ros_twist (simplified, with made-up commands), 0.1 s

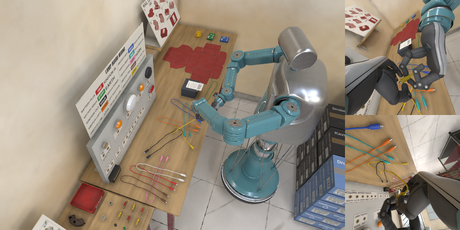R 486 170 188, 88 47 7, -29 65 -71, 0, tips 18 36 106, 18 58 108, 6 45 63. L 494 172 178, 0 0 -100, -51 86 0, 12, tips 17 -28 106, 18 -67 108, 7 -43 73. Base. Camera 316 1131 1329, 20 -61 -77, -95 -32 0

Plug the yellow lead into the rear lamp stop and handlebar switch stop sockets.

right_twist: {linear: {x: 0.000, y: 0.000, z: 0.000}, angular: {x: 0.00, y: 0.00, z: 0.00}}
right_gripper: {position: 0.000}
right_thumb: {thumb_x: 0.000, thumb_y: 0.000, thumb_z: 0.000}
right_index: {index_x: 0.000, index_y: 0.000, index_z: 0.000}
right_middle: {middle_x: 0.000, middle_y: 0.000, middle_z: 0.000}
left_twist: {linear: {x: 0.001, y: 0.011, z: 0.092}, angular: {x: 0.00, y: 0.00, z: 0.00}}
left_gripper: {position: 0.012}
left_thumb: {thumb_x: 0.000, thumb_y: 0.000, thumb_z: 0.000}
left_index: {index_x: 0.000, index_y: 0.000, index_z: 0.000}
left_middle: {middle_x: 0.000, middle_y: 0.000, middle_z: 0.000}
cmd_vel: {linear: {x: 0.000, y: 0.000}, angular: {z: 0.00}}
